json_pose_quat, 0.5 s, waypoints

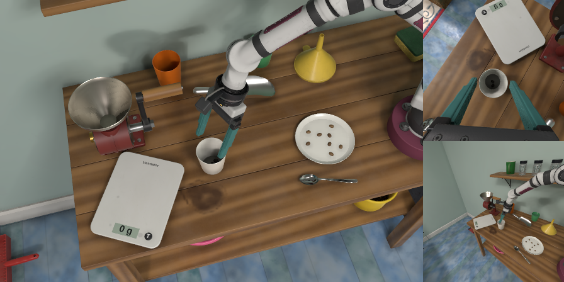R 345 -407 119, 35 -12 -93, -32 -95 1, 66. Camera 779 -99 1040, -41 -29 -87, -52 86 -4
{"arm": {"position": [0.345, -0.407, 0.119], "rotation": [0.034, 0.969, -0.158, 0.186], "gripper": 0.066}}

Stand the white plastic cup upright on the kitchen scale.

{"arm": {"position": [0.335, -0.404, 0.116], "rotation": [0.065, 0.932, -0.223, 0.280], "gripper": 0.080}}
